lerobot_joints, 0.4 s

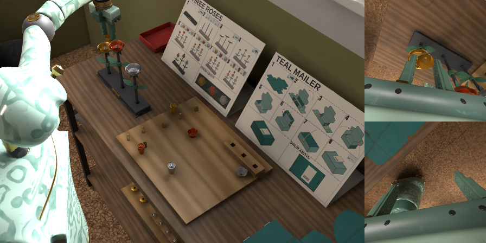R joints 95 57 -77 92 131 -124 77, 521 -355 226, 0 0 -100, 0 -100 0, 110. L joints 104 98 -89 55 125 -114 37, 258 771 202, 1 0 -100, 68 -74 1, 33. Torso joints 295. Base. Camera 312 -566 1127, 11 67 -73, 99 -17 -1
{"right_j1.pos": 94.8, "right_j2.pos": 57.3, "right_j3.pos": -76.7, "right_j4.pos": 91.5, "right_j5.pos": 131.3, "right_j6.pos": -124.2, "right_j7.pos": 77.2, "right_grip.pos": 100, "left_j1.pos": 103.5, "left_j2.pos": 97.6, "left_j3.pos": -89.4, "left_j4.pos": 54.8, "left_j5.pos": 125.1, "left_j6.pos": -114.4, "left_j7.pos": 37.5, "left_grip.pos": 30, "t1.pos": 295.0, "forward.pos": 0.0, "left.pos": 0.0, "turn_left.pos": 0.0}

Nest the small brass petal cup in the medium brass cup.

{"right_j1.pos": 94.6, "right_j2.pos": 57.3, "right_j3.pos": -76.6, "right_j4.pos": 91.6, "right_j5.pos": 131.2, "right_j6.pos": -124.1, "right_j7.pos": 77.1, "right_grip.pos": 100, "left_j1.pos": 102.8, "left_j2.pos": 99.3, "left_j3.pos": -90.0, "left_j4.pos": 55.0, "left_j5.pos": 124.9, "left_j6.pos": -113.0, "left_j7.pos": 39.4, "left_grip.pos": 0, "t1.pos": 295.5, "forward.pos": -0.2, "left.pos": -0.3, "turn_left.pos": 0.0}
